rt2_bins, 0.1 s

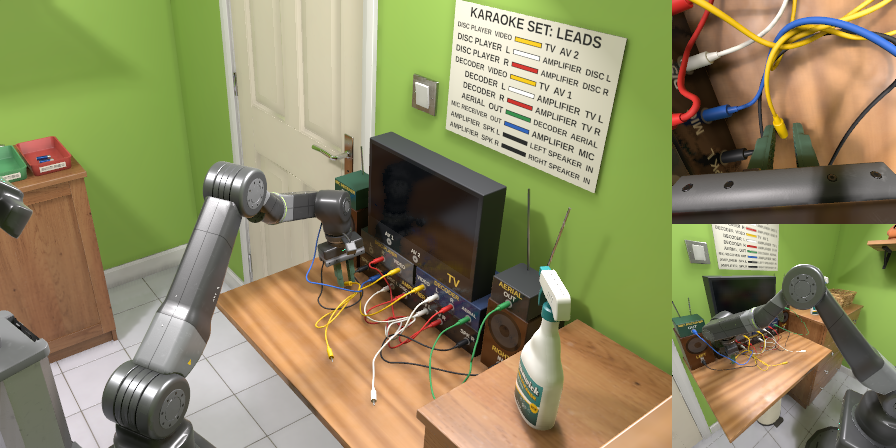R 724 77 826, 8 -11 -99, -91 40 -12, 21. Base. Camera -393 -850 1822, 66 57 -49, 65 -76 -1

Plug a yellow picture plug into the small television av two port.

0 128 128 128 128 128 128 255 128 128 128
